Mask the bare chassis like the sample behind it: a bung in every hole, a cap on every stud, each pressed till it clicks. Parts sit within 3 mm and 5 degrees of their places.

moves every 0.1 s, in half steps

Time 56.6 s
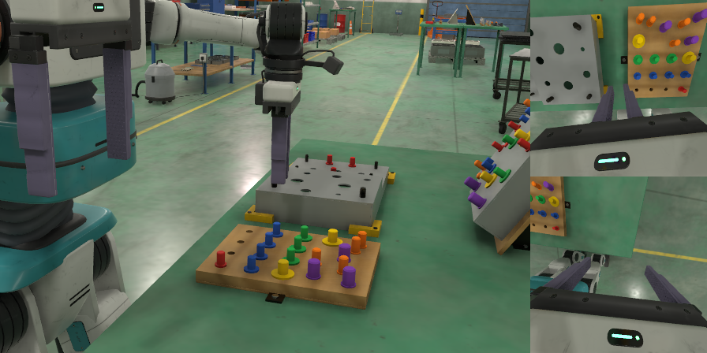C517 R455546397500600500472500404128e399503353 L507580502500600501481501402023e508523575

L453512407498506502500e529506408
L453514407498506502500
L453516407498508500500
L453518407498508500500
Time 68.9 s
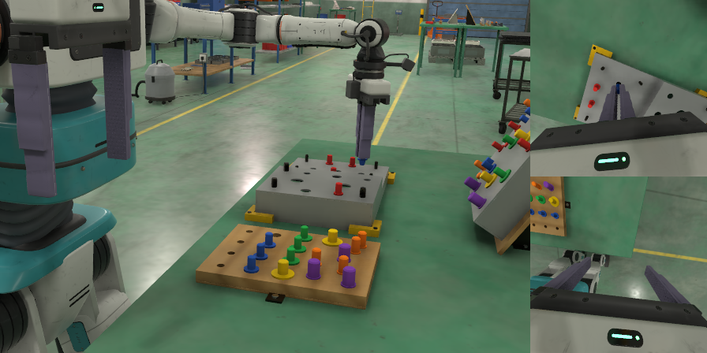C517 R455546397500600500472500404128e399503353 L558587576500600500523500403007e488520604

L500526500
L500528500
L500524500
L500522500e500498500
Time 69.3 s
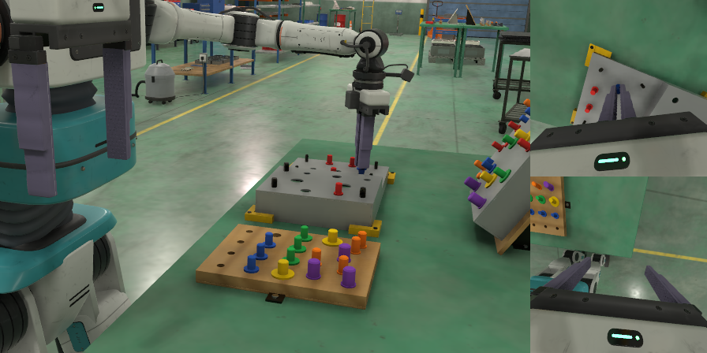C517 R455546397500600500472500404128e399503353 L557593577500600500523500403009e488522604

L500524500
L500528500
L500530500
L500526500
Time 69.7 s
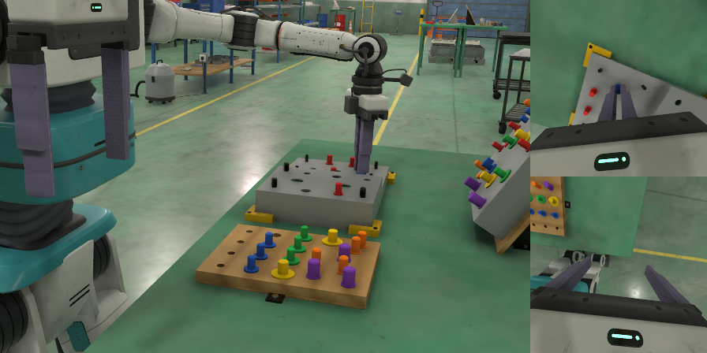C517 R455546397500600500472500404128e399503353 L557595577501600500523500403010e488522604

hold
hold
L500512500
L500502500500500502512
L500500500
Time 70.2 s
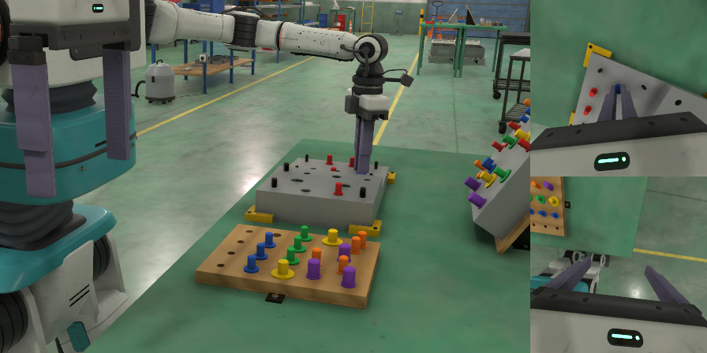C517 R455546397500600500472500404128e399503353 L557595577500600500523501403011e488522604

hold
hold
L500496500
L500482500
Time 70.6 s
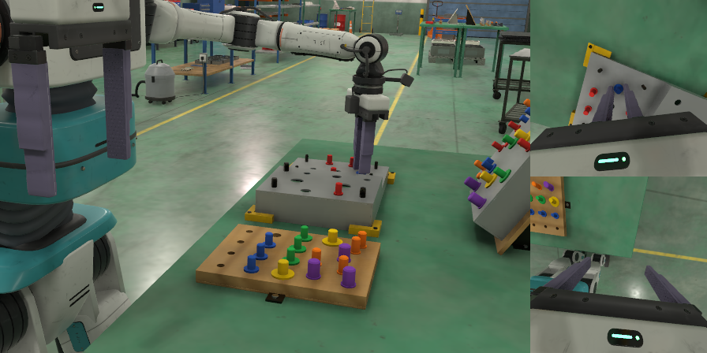C517 R455546397500600500472500404128e399503353 L557595576500600500523500403023e488522604

L499462496
L488446479
L476440456
L464450434500506500500
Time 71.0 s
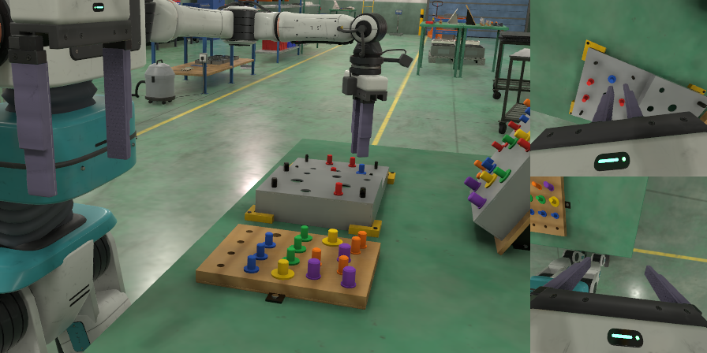C517 R455546397500600500472500404128e399503353 L554583570500600500523500403023e487519604

L455466418500514500500
L451478410500516500500
L449486408500516502500
L448494406500516502500
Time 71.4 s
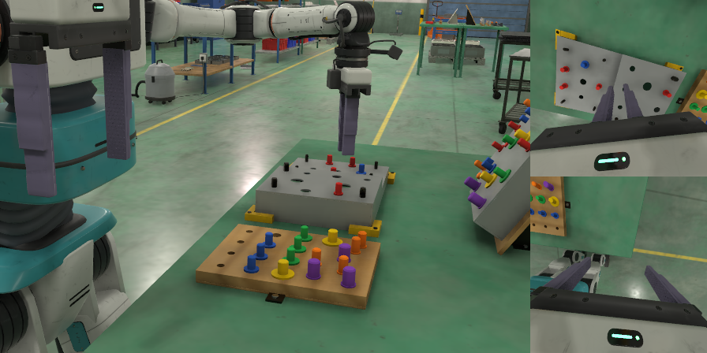C517 R455546397500600500472500404128e399503353 L543578550501600501511501401023e489519603

L450498406498516502500
L450500406498516502500e528498471
L448504406500516502500e531502466
L448506406500516502500e535508458
